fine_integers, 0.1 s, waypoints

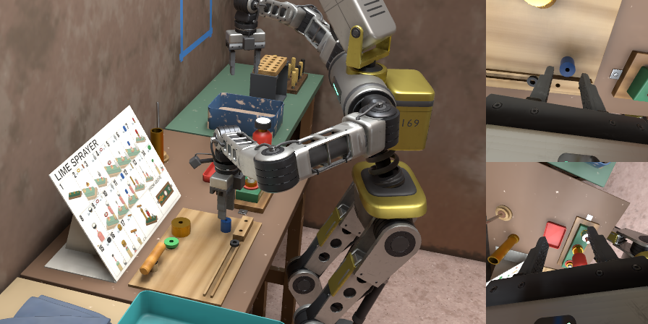R 334 -335 292, 0 0 -100, -97 -23 0, 64. L 392 117 72, 0 0 -100, -42 -91 0, 42. Base. Camera 444 1630 1021, -5 -88 -47, -100 4 4
33410,-33485,29211,-24657,19456,0,6358,39238,11731,7190,-30667,6706,32,4180,0,0,0

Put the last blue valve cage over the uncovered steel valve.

33413,-33480,29214,-24690,19411,17,6358,39161,11673,4782,-30662,6673,-10,4180,-8,-2,-2
